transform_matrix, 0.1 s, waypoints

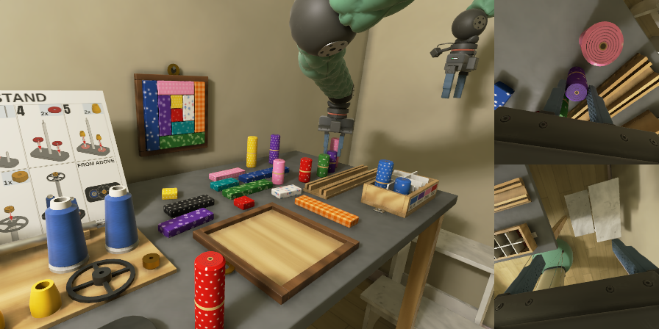R 545 -456 288, 0 0 -100, 0 -100 0, 110. L 787 -185 73, 0 0 -100, -86 -51 0, 35. Base. Camera 232 692 317, 72 -63 -29, -65 -76 5
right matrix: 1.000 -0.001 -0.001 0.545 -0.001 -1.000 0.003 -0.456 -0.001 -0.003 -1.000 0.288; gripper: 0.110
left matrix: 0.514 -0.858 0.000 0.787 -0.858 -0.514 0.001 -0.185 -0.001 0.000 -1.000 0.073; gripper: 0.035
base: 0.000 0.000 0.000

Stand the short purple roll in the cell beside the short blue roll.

right matrix: 1.000 -0.001 0.000 0.545 -0.001 -1.000 0.002 -0.456 0.000 -0.002 -1.000 0.288
left matrix: 0.514 -0.858 -0.003 0.779 -0.858 -0.514 -0.003 -0.184 0.001 0.004 -1.000 0.113; gripper: 0.026
base: -0.001 0.000 0.000
